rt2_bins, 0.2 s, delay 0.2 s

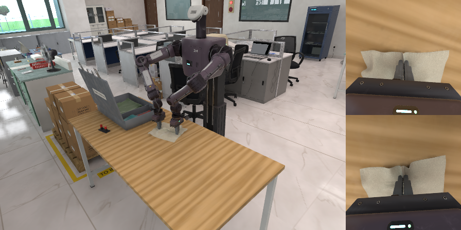R 371 -144 813, 1 0 -100, -97 -23 -1, 2. L 324 16 814, -1 0 -100, 97 24 -1, 2. Base. Camera 1232 1124 1674, -56 -70 -44, -77 64 -5

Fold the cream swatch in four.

0 127 127 139 129 129 128 255 128 128 139 128 128 128 253 128 128 128
